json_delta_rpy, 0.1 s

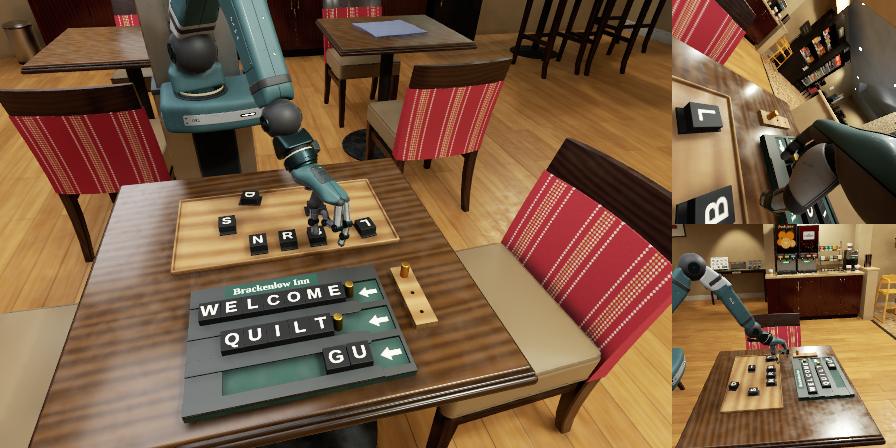R 606 182 822, 24 -11 -96, 84 53 15, 32, tips 15 14 125, 15 79 126, 6 43 74. Camera 1182 -1 1328, -74 25 -62, 32 95 1

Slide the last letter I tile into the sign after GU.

{"arm": {"position": {"x": -30.0, "y": 3.5, "z": 0.1}, "rotation": {"roll": -3.9, "pitch": -1.9, "yaw": 6.2}}}
